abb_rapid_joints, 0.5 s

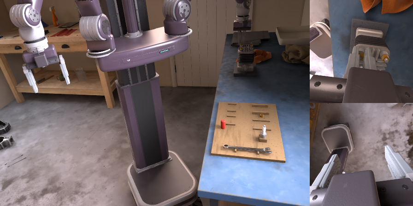R joints 42 6 15 113 0 45 -42, 300 -405 366, 0 0 -100, 0 -100 0, 94. L joints 103 49 15 81 0 35 36, -42 639 176, 0 0 -100, 66 76 0, 12. Torso joints 859. Base. Camera 1156 -324 706, -82 26 -51, 37 92 -13
T_ROB_R: MoveAbsJ [42.1,6.2,15.3,113.2,0.0,45.3,-42.1], vmax, fine, tool0;
T_ROB_R: g_MoveTo 94.0;
T_ROB_L: MoveAbsJ [102.8,49.1,15.3,80.9,0.1,34.6,36.2], vmax, fine, tool0;
T_ROB_L: g_MoveTo 12.1;
Set_torso [858.7];
Set_base [0.0,0.0,0.0];

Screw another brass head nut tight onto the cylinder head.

T_ROB_R: MoveAbsJ [42.1,6.2,15.3,113.2,0.0,45.4,-42.1], vmax, fine, tool0;
T_ROB_L: MoveAbsJ [101.5,49.0,16.0,80.1,-0.2,34.9,-30.8], vmax, fine, tool0;
T_ROB_L: g_MoveTo 0.0;
Set_base [-0.1,0.1,0.0];
